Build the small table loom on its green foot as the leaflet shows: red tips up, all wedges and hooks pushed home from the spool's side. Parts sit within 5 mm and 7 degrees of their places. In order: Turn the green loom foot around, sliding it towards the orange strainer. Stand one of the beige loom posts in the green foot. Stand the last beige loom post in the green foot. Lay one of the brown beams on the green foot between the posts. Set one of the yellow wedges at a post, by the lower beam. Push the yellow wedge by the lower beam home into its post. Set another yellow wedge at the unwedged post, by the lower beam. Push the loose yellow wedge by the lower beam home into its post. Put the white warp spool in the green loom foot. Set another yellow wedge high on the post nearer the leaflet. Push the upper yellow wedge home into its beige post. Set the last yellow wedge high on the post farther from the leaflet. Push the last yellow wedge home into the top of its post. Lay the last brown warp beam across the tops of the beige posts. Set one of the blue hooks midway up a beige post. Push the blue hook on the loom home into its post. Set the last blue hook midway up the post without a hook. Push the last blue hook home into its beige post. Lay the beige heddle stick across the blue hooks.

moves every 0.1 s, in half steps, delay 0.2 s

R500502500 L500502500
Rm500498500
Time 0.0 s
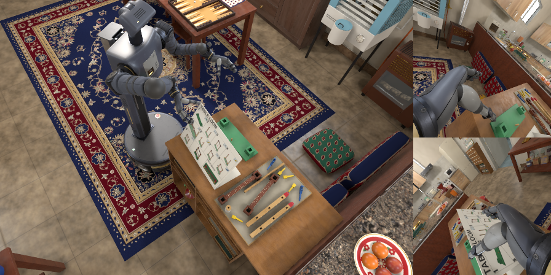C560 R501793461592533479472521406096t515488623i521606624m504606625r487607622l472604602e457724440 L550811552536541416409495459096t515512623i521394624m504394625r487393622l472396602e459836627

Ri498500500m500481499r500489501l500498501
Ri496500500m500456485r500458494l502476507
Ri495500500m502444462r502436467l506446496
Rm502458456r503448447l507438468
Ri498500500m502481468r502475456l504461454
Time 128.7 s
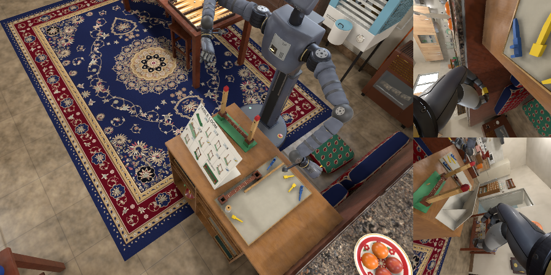C560 R511777535464584460544478413031t515516624i515578625m506543574r490540566l479539560e526746653 L675846400561569539452494587005t516468624i515439626m507456566r490458558l479460553e681758438

R483522481501526473500e487492475 L494496511502536510500
R485522481499524474500e488494477 L494498511502536510500
R489526481497524473500 L491498515502536510500
R492528482497524473500 L490498516503534512500
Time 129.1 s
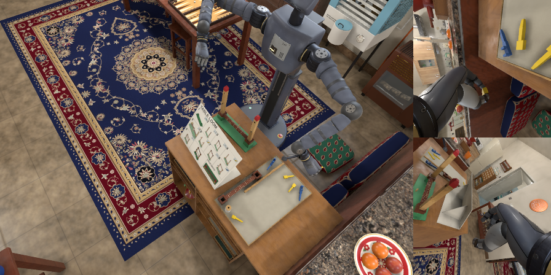C560 R507782531476591467521472406031t515516624i515578625m506543574r490540566l479539560e523746648 L674845401565573523479489597005t516468624i515439626m507456566r490458558l479460553e692757441

R496530482497524473500 L490498518503534512500
R502530484496524471500 L489498520501534513500
R509532485495522469500 L488498523501534513500
R513534485496522471500 L489498525501536513500
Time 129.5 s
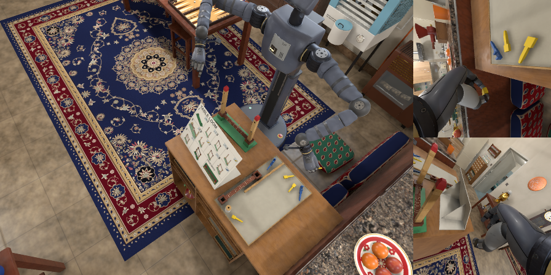C560 R505788527490594468497467406031t515516624i515578625m506543574r490540566l479539560e521746644 L671844404562578507506486599005t516468624i515439626m507456566r490458558l479460553e702754445

R516536486494522472500 L489498525499536513500
R521536488493522470500 L488498527499534513500
R526538489492522468500 L486500528500534515500
R530540489492520468500 L484500529498534516500
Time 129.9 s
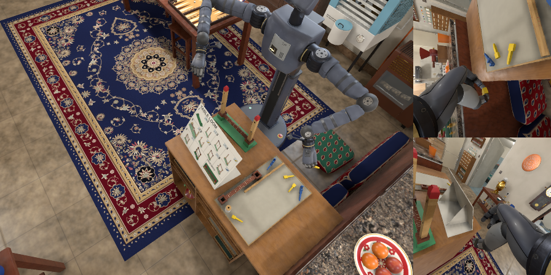C560 R509795524506593464474467409031t515516624i515578625m506543574r490540566l479539560e519749642 L669844409554583491534488593005t516468624i515439626m507456566r490458558l479460553e713753452

R533540490492520468500 L483500532498534514500t500492498
R535542491492520468500 L483500532498534514500
R540542491492518468500 L482502534498534516500
R542542492492518468500e500520500 L481502537498534516500e536496541
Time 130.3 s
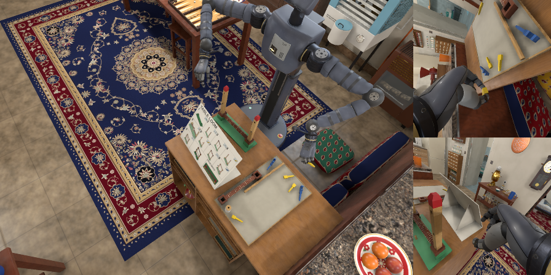C560 R516803521522588457453471417031t515516624i515578625m506543574r490540566l479539560e519754641 L664843415540588477558494581005t515467624i515439626m507456566r490458558l479460553e722751459

R544544491492518468500e505542498 L481502535496534515500t501493498e532494536
R547544488492516467500e511562500 L479502536494534516500e523488527
R547546488493516466500 L478504538496532515500t501491498i501508498m500500499e518486520
R543540487492516468500 L477504537496530515500t501493498i501507498e514488516
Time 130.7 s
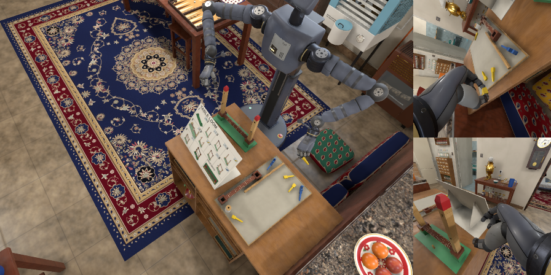C560 R527812518536578448436480426031t515516624i515578625m506543574r490540566l479539560e519762640 L659843423522591466578504563005t515467624i515439626m507456566r490458558l479460553e729750466

R527526492495510480500 L486504522498520510500e510492513
R510510498 L497504508e506496508
R502502499 Le502498504
hold
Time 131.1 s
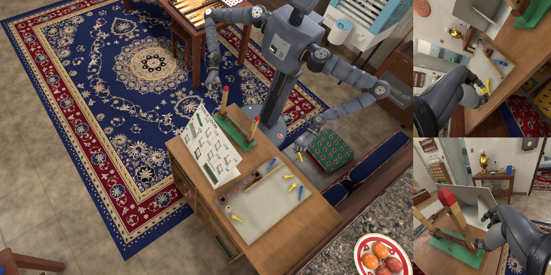C560 R534818516545568442427490432031t515516624i515578625m506543574r490540566l479539560e522775639 L655843429508592461587513547005t515467624i515439626m507456565r490458558l479460553e731748469

R504506498499500498500 L496504502498502501500
R521524488496506486500 L488504517494514507500e501496502
R540540477495510474500 L476506535493526514500e503494503
R540542471496510476500 L472508545493532514500e501500502
